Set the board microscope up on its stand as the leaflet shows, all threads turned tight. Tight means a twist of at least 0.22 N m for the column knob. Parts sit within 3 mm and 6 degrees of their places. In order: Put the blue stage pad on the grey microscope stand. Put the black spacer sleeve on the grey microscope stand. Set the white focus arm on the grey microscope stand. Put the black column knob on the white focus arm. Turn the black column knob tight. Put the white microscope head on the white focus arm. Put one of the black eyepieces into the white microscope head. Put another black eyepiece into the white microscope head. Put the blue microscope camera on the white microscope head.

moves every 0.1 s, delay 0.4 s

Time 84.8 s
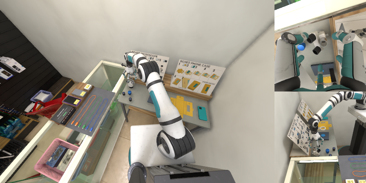C555 R483686433501600500600499506110t500437646i560480646m537551646r463551646l440480647e517586344

R501506499500499500500
R501514499500498500500
R501521500
R501525500
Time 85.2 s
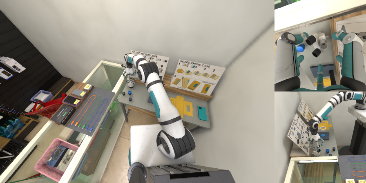C555 R482689433500600500600500507110t500437646i560480646m537551646r463551646l440480647e517587344

R502528498
R501526498
R501521499
R501515499
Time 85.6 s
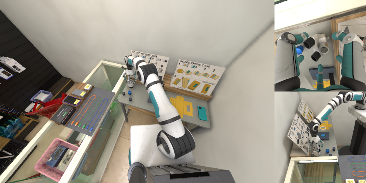C555 R482696433500600500600500508110t500437646i560480646m537551646r463551646l440480647e516591345

R501507499
R501501499
hold
hold
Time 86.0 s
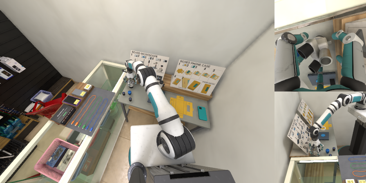C555 R482707433500600500600500508110t500437646i560480646m537551646r463551646l440480647e515598347

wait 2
Rt500504500i496501500m498497500r502497500l503501500
Rt500506500i495502500m497495500r503495500l505502500
Ri495502500
Rt500505500i495502500m497496500r503496500l505502500
Rt500505500i495502500m497496500r501500500l505501500
Ri495501500m497496500l505501500
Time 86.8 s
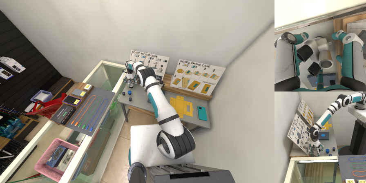C555 R482708433500600500600500508109t500437646i560481646m537550646r463551646l440481647e515600347

Rt500499500i495501500m497496500l505501500
Ri495501500m497496500r500499500l505502500
Ri495502500m497496500r500499500l505502500
Ri496502500m497496500l505502500
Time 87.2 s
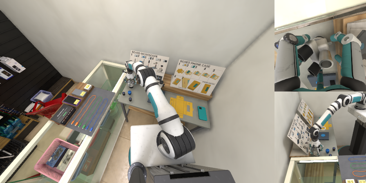C555 R482708433500600500600500508098t500443647i553483646m533545646r466547646l446483647e515600347

Ri496502500m497496500l505502500
Ri496501500m497496500l505502500
Ri496501500m497496500l505502500
Ri496501500m497496500l505501500
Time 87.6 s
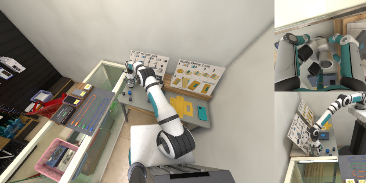C555 R482708433500600500600500508095t500442647i548484646m530541646r465548646l452484647e515600347

Ri496501500m497496500l505501500
Ri496501500m500501500l505501500
Ri499500500m499500500l501500500
Rt500514498i484505495m489486495r511484498l517506494
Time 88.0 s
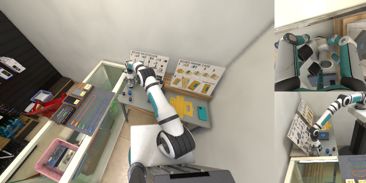C555 R482708433500600500600500508092t500442647i544486646m527536646r465548646l457486647e515600347

Rt500527494i468510486m479472485r522470491l532511485
Rt500535489i457514476m473463475r529460482l542514475
Ri460511478m473467477
R501497498t500533490i462507480m473472480l542513475
R503491498i463505481m472475481
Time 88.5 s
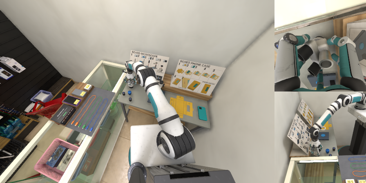C555 R482708433500600500600500508089t500444646i541487646m526535647r466547646l461487647e515600347

R506485496r528460482
R515478491i462504481m471475481
R526473484500502500500
R536470479500503500500i462503481m470476481
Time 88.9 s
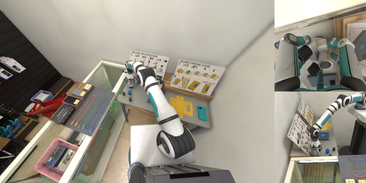C555 R482708433500600500600500508083t500446646i537492645m526528645r467546646l462488646e515599347

R540469476500503500500
R542470474500503500500i462502481m469477481
R542470474499503500500
R542470474499503500500i462500481m469478481
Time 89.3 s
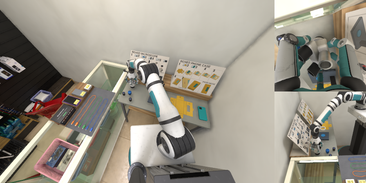C555 R489702429500600500600500507083t500446646i537492645m525528645r467546646l461488646e519588345

R542470474499502499500
R542470474499502499500
R542470474499503500500t500533490i462499482m468479482l542513476
R542470474499503500500
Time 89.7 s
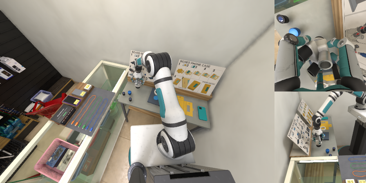C555 R506690419500600501600500503083t500446646i537492645m525528645r466545646l461487646e527568337

R542470475499503500500i462498482m468480482
R542470475500503500500
R542470475500503499500i463496481m467481481r530461481
R541472475499503499500
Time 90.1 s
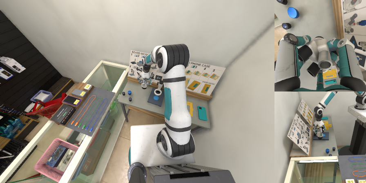C555 R523679408500600500600500499083t500446646i537492645m524528645r466545646l461487646e537553327

R538476477499503500500
R530490482499502500500i463495482m467482482r531461481
R521504487
R512512493i463494482m466483482l542514475
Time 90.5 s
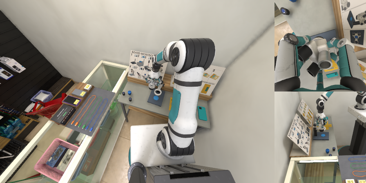C555 R541667397500600501600500495083t500446646i537492645m524528645r466545646l461487646e544543315

R505513497
R501507498t500534489i463493482m466484482
R500500498
R500496499500501500500i463492482m465484482r532461480
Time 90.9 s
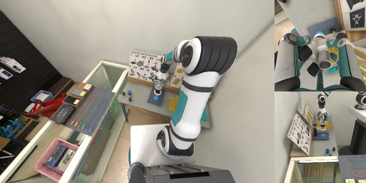C555 R554664389500600500600500492083t500446646i537491645m524529645r466545646l461487646e548539308

hold
R501497499i463491482m465485482
hold
R501500500499499500500i463490483m464486483
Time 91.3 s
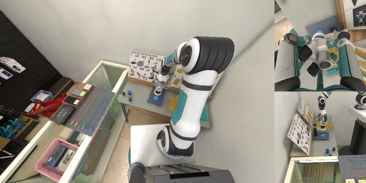C555 R555668388500600500600500491083t500446646i536491645m524529645r466545646l461487646e549540310

R500504501
R500505501
R501505500i463489483m464487483
R501505499
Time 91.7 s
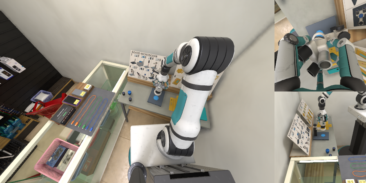C555 R555668389500600500600500491083t500446646i536491645m524529645r466545646l461487646e549540310

R501507498500499500500
R501510499
R501513499
R501512499500499501500
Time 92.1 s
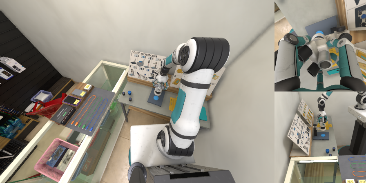C555 R555672389500600499600500492083t500446646i537491645m524529645r466545646l461487646e549542313

R501509498
R501506498
R500504499
R500501499
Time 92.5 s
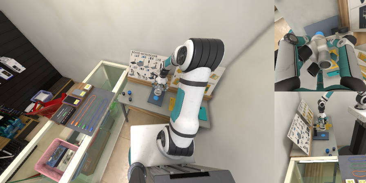C555 R555678389500600499600500493083t500446646i537491645m524529645r466545646l461487646e550544316

hold
hold
R501500499t500518496i479497493m482490493r518478494l524508491
Rt500499500i499500500m500499500r500500501l501500500
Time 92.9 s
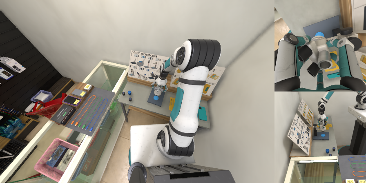C555 R555682389500600499600500493083t500446646i537491645m524529645r466545646l461487646e550546319

Ri501500500m500501500r500501500l500500501
Rm500501500l500501500
R501500499500500500500t500501500i500499500m500501500r500500499l501500500
R501499499t500499500i501498500m500502500l500500499
R500493498t500496500i505497500m502505500r498503500l496499499
R500484498t500491500i514493500m506514500r496507500l489496499
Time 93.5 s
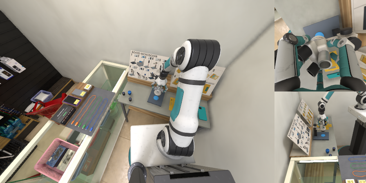C555 R555682389500600499600500493086t500444646i538491646m525529645r465547647l459486647e550546319

R501473499t500489500i520490500m510519500r494510500l482494499
R501468499t500492500i518492501m510517501r495507500l484495500
R501472499t500498501i511495501r498503501l490497501
R500481499r501499500l496499500
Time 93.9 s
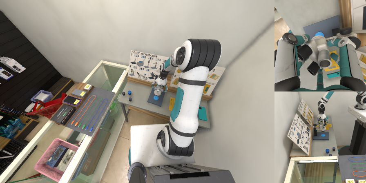C555 R555680389500600499600500493092t500441646i541489646m527532646r464549646l456486646e550545318

R501490499t500503500r502498500
R501497499t500503500r502497500
Rt500503500
Rr502497500
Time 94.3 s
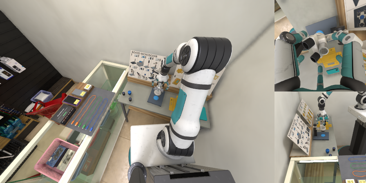C555 R555668389500600499600500493117t500432646i560481647m537550647r459557647l440480647e549541312

R501498499i499500500m499499500r501498500l502501500
R501491499t500504500i495501500m497496500r503496500l506502500
R500482499t500507500i492503500m495493500r504494500l509503500
R499472499500499500500t500510500i490504500m493491500r506492500l511503500
R496468498500496500500t500510500i489504500m493491500r507491500l511503500
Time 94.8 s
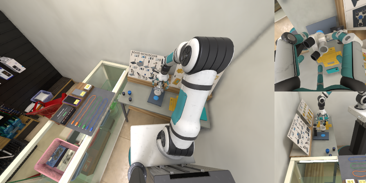C555 R555667389500600499600500493113t500436647i560480647m537551647r461553646l439480646e549540311

R487477497500491500500t500510500i489504500m493490500r507491500l511503500
R478492496500484500500t500510500i488503500m493490500r507490500l511504500
R467506495500477500500t500511500i488504500m493490500r507490500l511504500
R459514494500471501500t500511500i488504500m493490500r507490500l511504500
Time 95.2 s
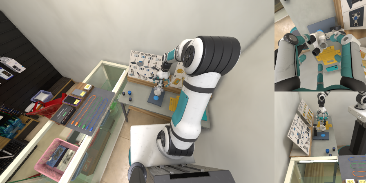C555 R555658389500600499600500495096t500444647i552483647m532544647r466547646l449483646e549538307

R454517493500467501500t500511500i489503500m494491500r507490500l510503500
R452518493500466500500t500506500i495502500m497496500r506491500l504501500
R452518492501466500500t500506500i496501500m497497500r503496500l504501500
R452518492500466501500t500501500i498501500r501499500l501500500
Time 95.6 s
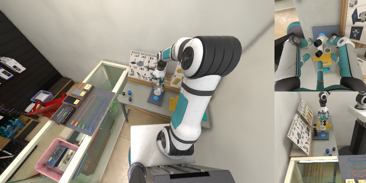C555 R543657388500600499597500522069t500457647i539487647m524533647r474536647l461488646e546536304

R452518493500465501500t500506498i491503497m494492497r504495498l508503498
R452518493501465501500t500502500i499500500m500499500r501499500l501500500
R453519493501466501500t500504498i496501498m497496498r503496498l504501498
R453518493500466501500t500499501i503499501m502503501r499501501l498499501
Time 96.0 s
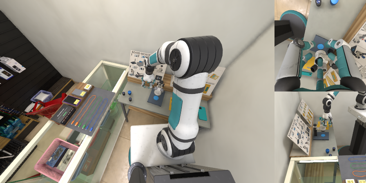C555 R522665385501600500574500568051t500466647i531490647m519527647r480527647l468490646e539538307

R453518493500467501500
R456520493500469501500i503499501
R467525495500476501500
R479529496500484501500
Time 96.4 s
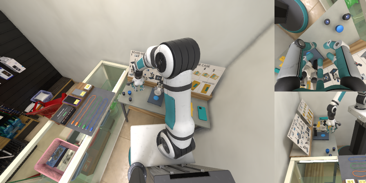C555 R501673383501600500530500595043t500470646i527491646m517523646r482524646l472491645e530542311

R490525497501492501500
R498518498
R501509499
R501502499500500500500
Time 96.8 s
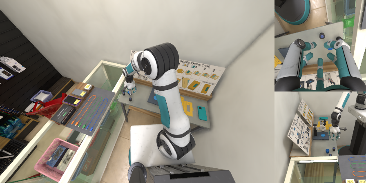C555 R484684381501600500489500599047t500468647i529490647m518525646r481525647l470490646e520548316

hold
hold
hold
R501499501 B498500500
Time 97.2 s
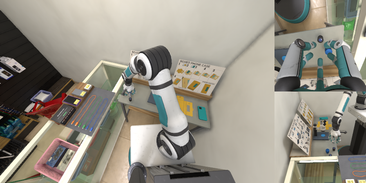C555 R482691380500600501484499599047t500468647i530490647m518525646r481525647l470490646e516553320

R501499504 B496500500
R501498506 B493500500
R501498508 B490500500
R501499510 B488500500
R501499512 B487500500
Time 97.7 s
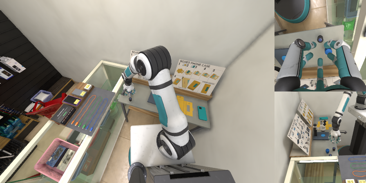C555 R482691381500600500484500599047t500468647i530490647m518525646r481525647l470490646e516553320

R501500514 B486500500
R500499514 B485500500
R500499513 B486500500
R500499511 B487500500
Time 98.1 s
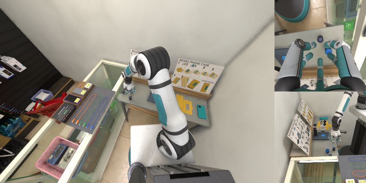C555 R482690385500600500484500599047t500468647i530490647m518525646r481525647l470490646e516554322

R500499511 B488500500
R501499509 B490500500
R501499506 B493500500
B496500500
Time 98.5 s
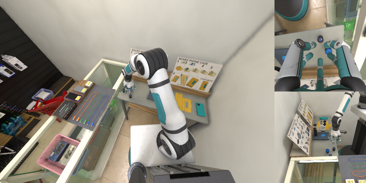C555 R481691392500600500484500599047t500468647i530490647m518525646r481525647l470490646e516557326

R501499501
hold
hold
hold
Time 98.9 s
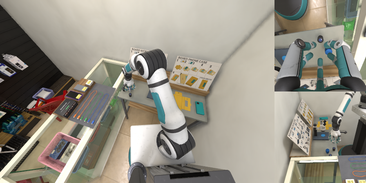C555 R481691395500600500484500599047t500468647i530490647m518525646r481525647l470490646e516560327

hold
R501502499
R501509499e499511501
R501517499e500519500
